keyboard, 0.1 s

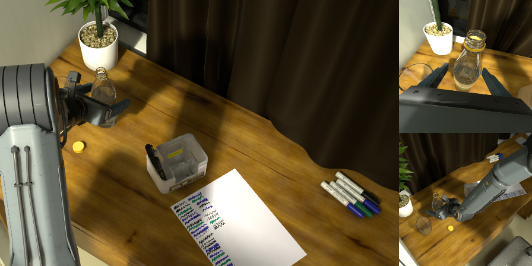R -172 1272 982, 34 60 72, 90 0 -43, 105. Camera 1362, 5 82 56, 100 -6 0

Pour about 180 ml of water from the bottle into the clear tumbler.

> d1 x40
